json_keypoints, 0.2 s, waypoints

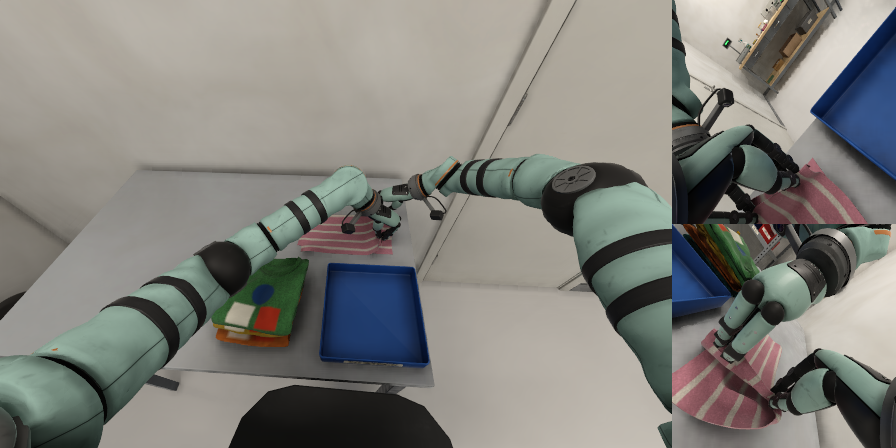R 617 -82 71, 14 19 -97, 10 97 21, 0, tips 12 33 105, 18 43 106, 2 39 106. L 532 -82 70, 9 1 -100, -5 100 0, 0, tips 12 -30 105, 19 -40 105, 4 -41 106. Base. Camera 125 6 595, 64 6 -77, 8 -100 -1
{"right": {"points": [599.7, -105.0, 187.4, 615.9, -91.6, 68.9, 617.9, -72.1, 73.0], "thumb": [12.2, 32.8, 105.4], "index": [17.8, 42.9, 105.7], "middle": [1.7, 39.5, 106.3]}, "left": {"points": [521.1, -83.0, 189.9, 531.7, -72.3, 70.5, 532.7, -92.3, 70.5], "thumb": [11.5, -30.5, 105.5], "index": [18.7, -40.2, 104.8], "middle": [3.6, -41.4, 106.5]}, "base": [0.0, 0.0, 0.000]}

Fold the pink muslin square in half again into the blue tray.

{"right": {"points": [598.5, -96.0, 204.8, 614.5, -82.5, 86.2, 616.5, -63.0, 90.4], "thumb": [14.3, 50.7, 98.6], "index": [16.6, 32.1, 101.1], "middle": [3.5, 33.3, 103.0]}, "left": {"points": [517.9, -73.2, 206.2, 529.9, -62.7, 86.8, 530.9, -82.7, 86.8], "thumb": [13.9, -48.8, 98.9], "index": [16.7, -31.6, 100.9], "middle": [4.1, -33.9, 102.5]}, "base": [0.0, 0.1, 0.000]}
